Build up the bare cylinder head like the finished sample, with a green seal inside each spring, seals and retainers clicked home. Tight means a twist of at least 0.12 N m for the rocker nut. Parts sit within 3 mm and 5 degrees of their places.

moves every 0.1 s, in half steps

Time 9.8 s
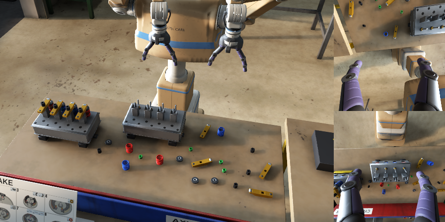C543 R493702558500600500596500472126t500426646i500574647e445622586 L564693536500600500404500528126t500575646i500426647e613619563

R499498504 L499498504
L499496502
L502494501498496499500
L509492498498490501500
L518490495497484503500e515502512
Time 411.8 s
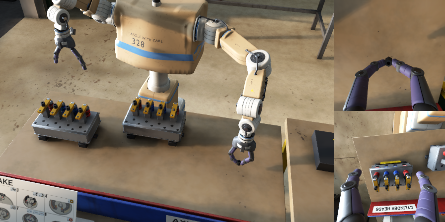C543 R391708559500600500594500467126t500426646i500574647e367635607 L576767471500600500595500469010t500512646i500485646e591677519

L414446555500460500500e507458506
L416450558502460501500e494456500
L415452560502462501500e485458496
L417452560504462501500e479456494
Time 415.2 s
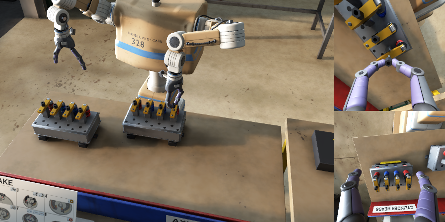C543 R391708559500600500594500467126t500426646i500574647e367635607 L509733520500600500567500574010t500512646i500485646e559645516

L505510504
L503514503t500486494i500523489
L501514502e495506496
L502512501e494504498
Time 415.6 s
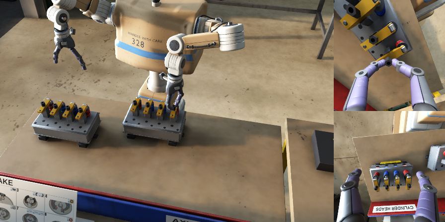C543 R391708559500600500594500467126t500426646i500574647e367635607 L509736521500600500567500574010t500512646i500485646e559647516

hold
L501500502
hold
hold
L501498502500520500500t500481491i500529485
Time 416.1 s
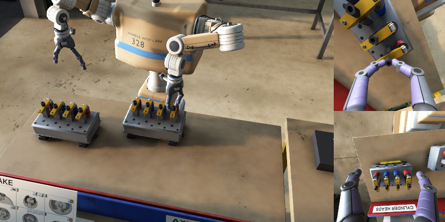C543 R391708559500600500594500467126t500426646i500574647e367635607 L509737520500600500568500573010t500512646i500486646e559647516

L502500501500544500500t500469480i500544468
L502500501500574500500t500459469i500554450
L502498501500598500500i500554450
L502498501500612500500e497492503
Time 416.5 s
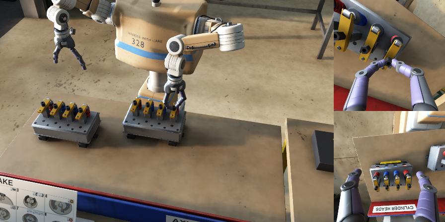C543 R391708559500600500594500467126t500426646i500574647e367635607 L509737520500600500597500524008t500511645i500486645e559647516

L502498501500616500500i500554450
L500498500500618500500
L500498500500618500500e495492503
L500498500500614500500
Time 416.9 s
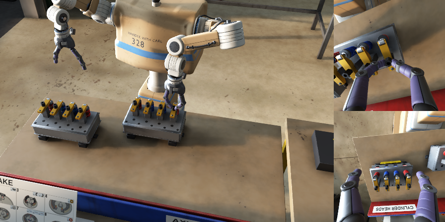C543 R391708559500600500594500467126t500426646i500574647e367635607 L509737520500600500582500443008t500511645i500486645e558645516

L499498502500614500500
L499498502500614500500e495492505
L499498502498614499500
L499498502498616499500
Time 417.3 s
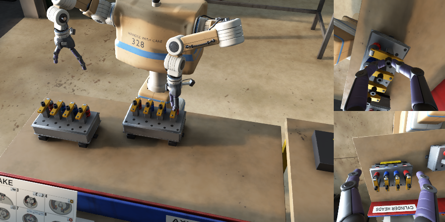C543 R391708559500600500594500467126t500426646i500574647e367635607 L509737520500600500524500403008t500511645i500486645e557643517

L501498504500618500500
L501498504500614500500e496490505
L501498504500616500500
L501498504500616500500
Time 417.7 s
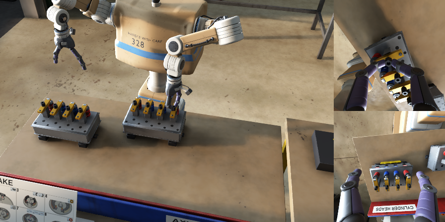C543 R391708559500600500594500467126t500426646i500574647e367635607 L508737520500600500435500424008t500511645i500486645e556641518

L501498504500614500500
L503498505499616502500e496490505
L503498505499618502500
L503498503500616500500
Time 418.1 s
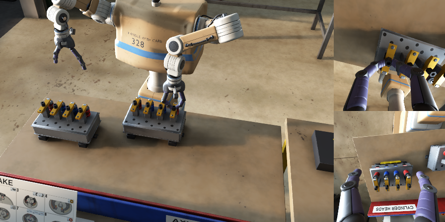C543 R391708559500600500594500467126t500426646i500574647e367635607 L508737521500600500400500498008t500511645i500486645e556640519

L503498503500614500500
L503498503500614500500e496492505
L503498503500614500500
L503498503500614500500
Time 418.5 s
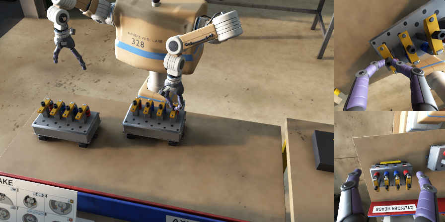C543 R391708559500600500594500467126t500426646i500574647e367635607 L508737521501600500431500572008t500511645i500486645e555638520

L504498501499618502500
L504498501499616502500e498492506
L504498501500608500500
L504498501500588500500
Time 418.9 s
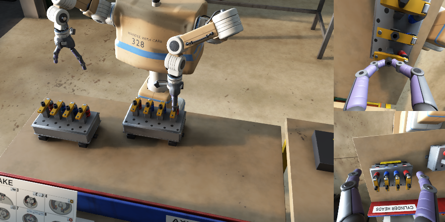C543 R391708559500600500594500467126t500426646i500574647e367635607 L509737521500600500504500600008t500511645i500486645e555636521

L504498501500560500500
L502498501500530500500
hold
hold
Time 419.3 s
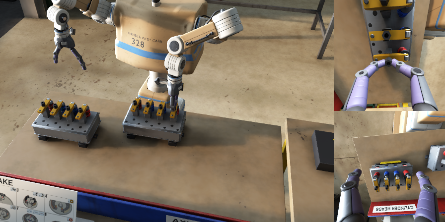C543 R391708559500600500594500467126t500426646i500574647e367635607 L509737521500600500523500597008t500511645i500486645e555636522

L502498501500498500500t500468480i500546466
L501498502500496500500t500488495i500519492
L501498502500488500500t500501500i500499500
L501498502500474500500t500503500i500497500
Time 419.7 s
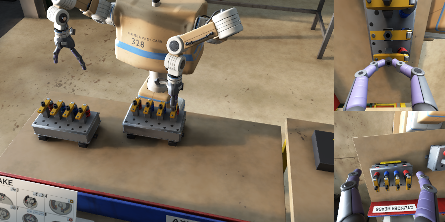C543 R391708559500600500594500467126t500426646i500574647e367635607 L509737521500600500519500598011t500512645i500485646e555636522

L501498502500442500500t500504500i500496500
L501498502500410500500e501504496
L501498502500394500500
L499498502499392502500t500503500
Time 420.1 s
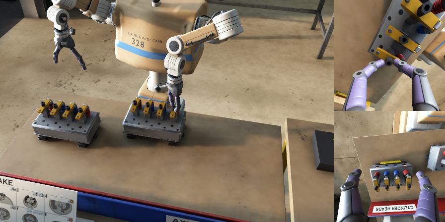C543 R391708559500600500594500467126t500426646i500574647e367635607 L509737521500600500455500589019t500516646i500481646e555637521

L499498502499392502500e501508496
L502498501500388500500t500503500
L500498500500390500500
L500498500500390500500t500502500i500499500
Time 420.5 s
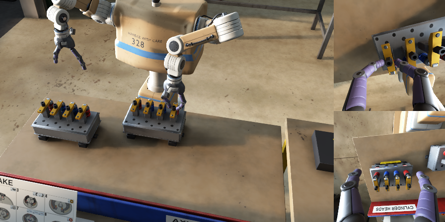C543 R391708559500600500594500467126t500426646i500574647e367635607 L508737521500600500404500529022t500520646i500481646e556639520

L500498500500390500500e497506495
L502498501500390500500i500499501
L502498501500392500500
L502498501500392500500
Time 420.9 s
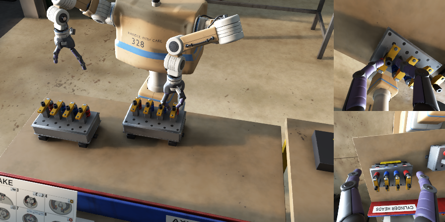C543 R391708559500600500594500467126t500426646i500574647e367635607 L508737520500600500412500452025t500521646i500479647e556641519

L502498501500390500500e499506498
L502498501500390500500
L502498501500390500500
L502498501500392500500
